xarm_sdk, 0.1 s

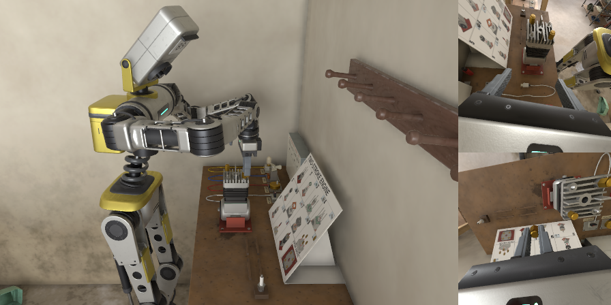R 404 -44 277, 0 0 -100, -25 97 0, 16. L 353 281 250, -1 -77 -64, -100 1 0, 90. Base. Camera 522 -1214 830, -14 91 -38, 99 15 1
right.set_servo_cartesian([404.1, -43.9, 276.8, -179.9, 0.0, -165.4])
right.set_gripper_position(126)
left.set_servo_cartesian([352.7, 281.3, 250.3, 179.6, -50.2, -90.0])
left.set_gripper_position(696)
base.move(0.0, 0.0, 0.0)

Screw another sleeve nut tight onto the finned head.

right.set_servo_cartesian([394.6, 14.1, 274.8, -179.9, 0.0, -153.4])
right.set_gripper_position(0)
left.set_servo_cartesian([352.7, 281.2, 250.4, 179.6, -50.2, -90.0])
base.move(0.1, 0.0, 0.0)
